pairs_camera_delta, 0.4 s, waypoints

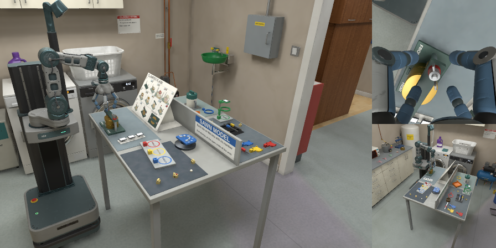R -514 -114 1722, -2 90 44, 97 -9 24, 74, tips 0 -46 157, 46 0 157, 0 47 158, -46 0 158. Base. Camera 1667, 3 -90 -44

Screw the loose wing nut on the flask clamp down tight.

position x=-1 y=+1 z=+0 rotation rx=+0.1 ry=-3.8 rz=-1.9 grip=-12 thumb thumb_x=+0 thumb_y=+7 thumb_z=+0 index index_x=-7 index_y=+0 index_z=+0 middle middle_x=+0 middle_y=-7 middle_z=+0 ring ring_x=+7 ring_y=+0 ring_z=+0 | base forward=+0 left=+0 turn_left=+0.0
